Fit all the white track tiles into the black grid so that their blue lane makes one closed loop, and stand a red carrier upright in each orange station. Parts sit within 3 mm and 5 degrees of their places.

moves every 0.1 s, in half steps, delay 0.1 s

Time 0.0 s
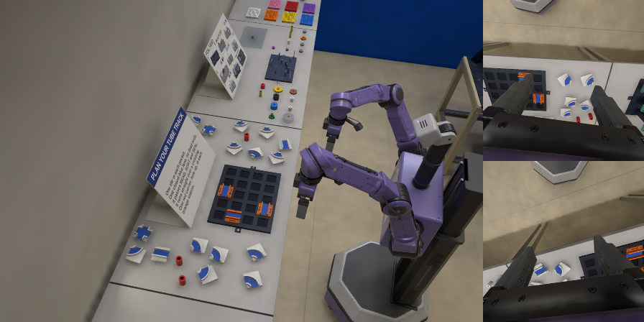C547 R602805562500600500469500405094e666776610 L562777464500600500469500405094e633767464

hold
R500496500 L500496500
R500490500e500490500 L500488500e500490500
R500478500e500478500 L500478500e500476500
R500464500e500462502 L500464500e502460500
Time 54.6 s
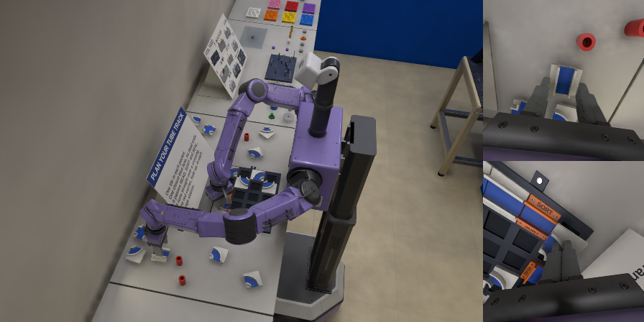C547 R491845510500600501417500444005e521753579 L438847463500600500481500402044e509760431

hold
hold
hold
R498506500500498500500 L498514500
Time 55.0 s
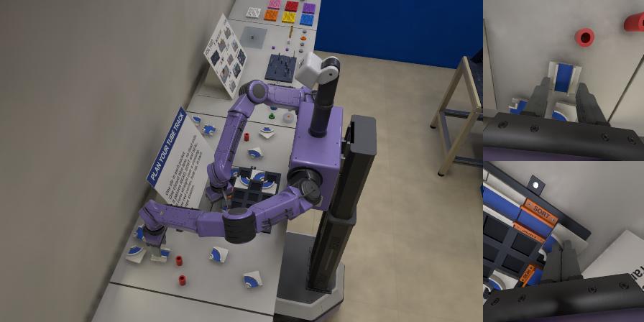C547 R490845510500600500417500445005e521754579 L437847463500600500481500402044e509760431

R498512500 L498528502
R498522502500496500500 L498536502
R498528502 L498534502
R500530502 L500528500
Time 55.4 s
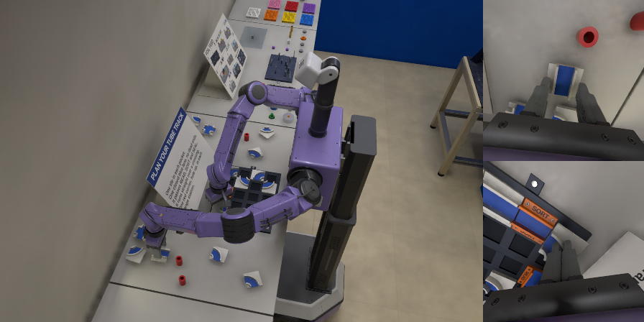C547 R490848510500600500418500443005e520755578 L437852463500600500481500402044e507762433

R500528500 L500522500
R500524500
R500520500
R500514500
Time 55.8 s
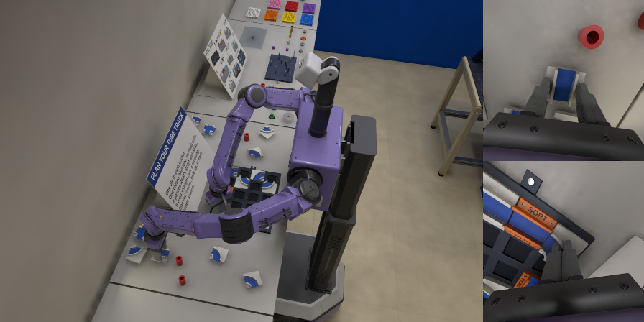C547 R490853510500600500418500443005e520757577 L437855463500600500481500402044e506763433

hold
hold
L500500500502502500460
L500500500502502500460
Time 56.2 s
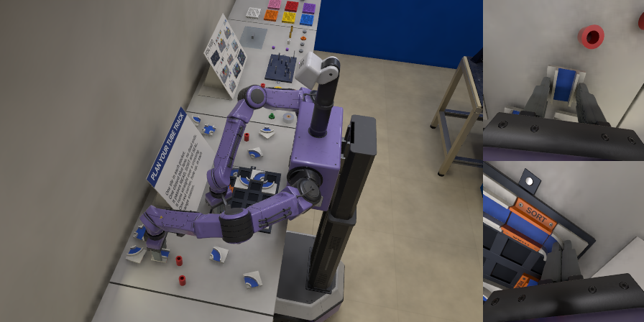C547 R490853510500600500418500443005e520758577 L437855463500600500481500402034e506763433

L500500500500500500467
hold
hold
hold
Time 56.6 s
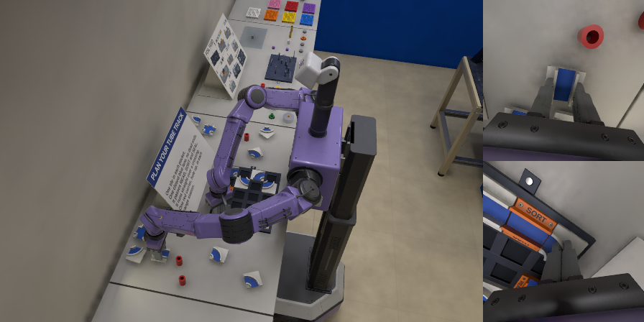C547 R490853510500600500418500443005e520758577 L437855463500600500481500402033e506763433

R500502500500500500510
hold
hold
hold
R500482502 L500482500
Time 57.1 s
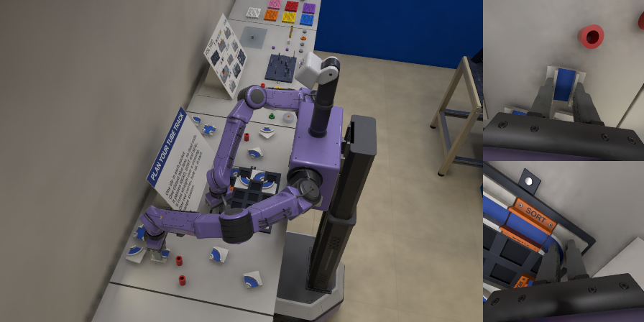C547 R490854510500600500418500443015e520758577 L437855463500600500481500402033e506763433

R500450502e503478516 L500452500
R504434511 L507430503500506500500
R512444528500496500500 L520430506500514500500e526478478
R519466555500492500500 L535450513500524500500e529488472
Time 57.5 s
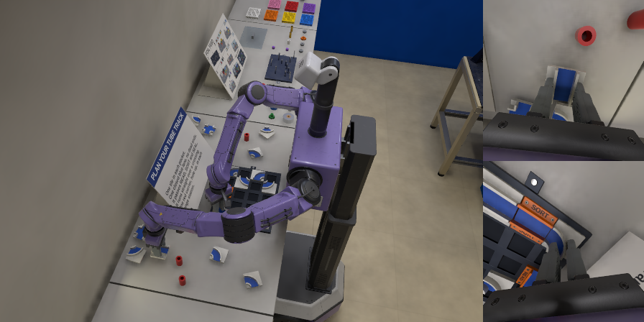C547 R491845511500600500418500443015e521753581 L438845463499600500478500402033e509759431

R524478581500488498500 L549474519500532498500
R528482602500486498500e509458596 L560490523500536498500
R532484620500486498500e516458609 L569492527500538498500
R534486630500486500500e523464616 L574490534500538500500
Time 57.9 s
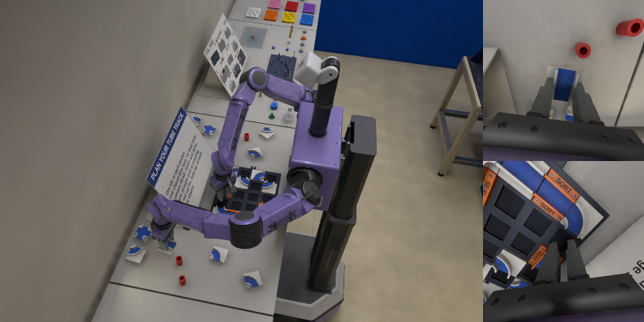C547 R495842527500600499423499437015e522746596 L447842467500600500459500409033e515759425

R532486632502486500500e530468619 L575486538500540500500
R528488633502486500500e536478617 L573486541500540498500
R523492634502486498500e542486618 L569488541500540498500
R515494636502486498500e548494617 L566490546500538498500
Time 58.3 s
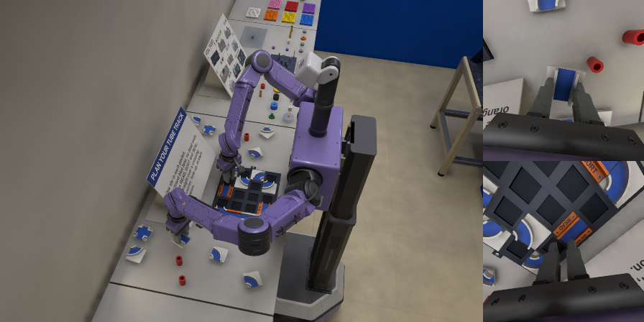C547 R500839549499600499428499430015e528741616 L460840473499600500439499421033e520759421

R509496637502486498500e554504616 L565492548500538500500
R503498636502486500500e559512613 L563492553500538500500
R497500637502486500500e562520608 L562496555502538498500
R486502635502486500500e562526598 L558496558502540498500
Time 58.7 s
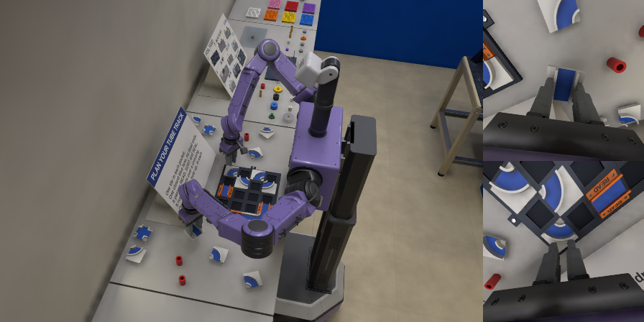C547 R501839573499600499434499425015e538743636 L471838482499600500422499437033e522759420

R474504634502486500500e560532586 L554500559500540498500
R461506630502486500500e553538573 L551502563500540500500
R448508627502486500500e542540557 L548502566500538500500
R434510619502486500500e525540542 L544504569502538500500
